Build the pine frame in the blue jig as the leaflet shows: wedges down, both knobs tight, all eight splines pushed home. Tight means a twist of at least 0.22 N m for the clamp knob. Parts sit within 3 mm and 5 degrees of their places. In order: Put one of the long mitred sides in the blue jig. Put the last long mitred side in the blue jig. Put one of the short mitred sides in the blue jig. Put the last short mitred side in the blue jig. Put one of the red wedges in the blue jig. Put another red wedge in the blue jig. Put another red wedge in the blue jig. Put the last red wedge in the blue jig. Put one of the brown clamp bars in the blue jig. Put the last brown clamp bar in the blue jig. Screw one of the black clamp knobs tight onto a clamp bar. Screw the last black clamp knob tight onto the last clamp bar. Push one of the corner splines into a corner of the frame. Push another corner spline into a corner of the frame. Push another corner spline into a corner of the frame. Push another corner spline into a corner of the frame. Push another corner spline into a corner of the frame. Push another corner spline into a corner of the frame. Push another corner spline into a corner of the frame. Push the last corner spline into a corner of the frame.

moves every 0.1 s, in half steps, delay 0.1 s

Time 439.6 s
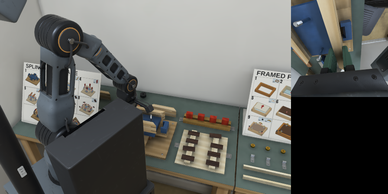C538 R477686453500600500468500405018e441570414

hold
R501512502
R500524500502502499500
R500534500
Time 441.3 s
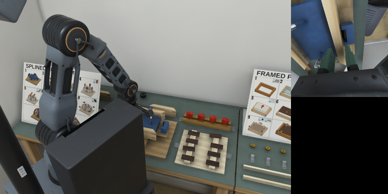C538 R478687454501600501468501405028e441570414

R542448562
R557478583
R566504597500502500500
R570526601
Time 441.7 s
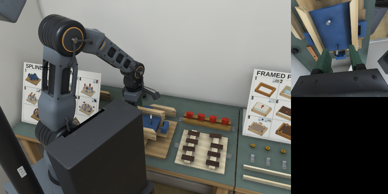C538 R487679468500600501467501405046e447573422

R570538601500502500500
R566548597
R561554590500502500500
R551558575
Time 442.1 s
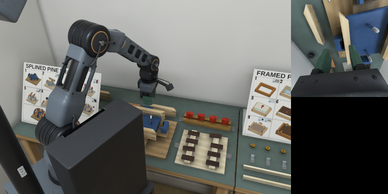C538 R502687489500600500466500406046e460587439

R540558558
R529560541
R522560531
R513552518
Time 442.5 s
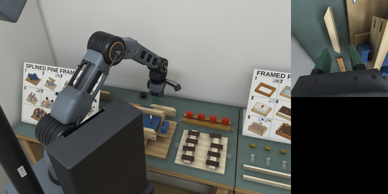C538 R510699500500600500466500406046e467601448

R506540508
R501520502
R500508500
hold
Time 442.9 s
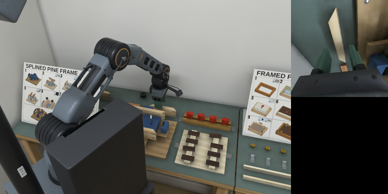C538 R511706502500600500466500406046e469604450

hold
R500510500500502500485
R499520498
R499526498
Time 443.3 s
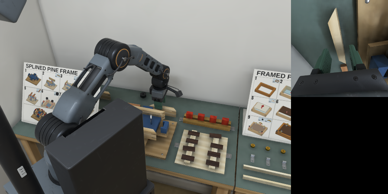C538 R511708502500600500465500406043e469605451

R499526498500500500460
R500516500500500500467
hold
hold
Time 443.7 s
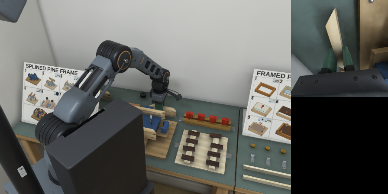C538 R511712502500600500465500406018e470607451

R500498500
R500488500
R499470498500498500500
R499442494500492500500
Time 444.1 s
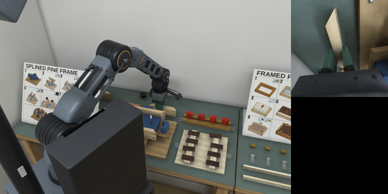C538 R511709502500600500465500406018e469606451

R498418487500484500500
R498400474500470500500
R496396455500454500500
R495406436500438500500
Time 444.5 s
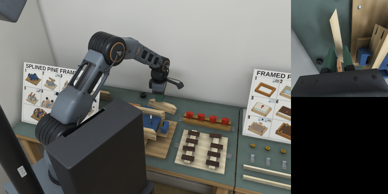C538 R511689496500600501486501401016e464592442

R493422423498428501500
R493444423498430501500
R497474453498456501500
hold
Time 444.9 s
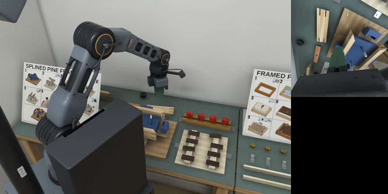C538 R509677482500600501530501405000e459582431

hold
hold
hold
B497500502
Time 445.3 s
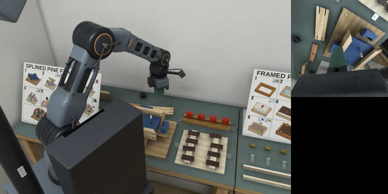C538 R510677482500600500531500405000e459582431

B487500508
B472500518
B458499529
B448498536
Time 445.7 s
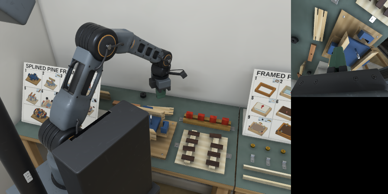C538 R513677479500600500535500406000e465582425

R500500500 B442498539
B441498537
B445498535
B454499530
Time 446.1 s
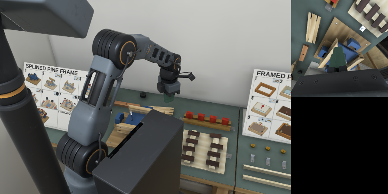C538 R522677471500600500546500411000e480582413

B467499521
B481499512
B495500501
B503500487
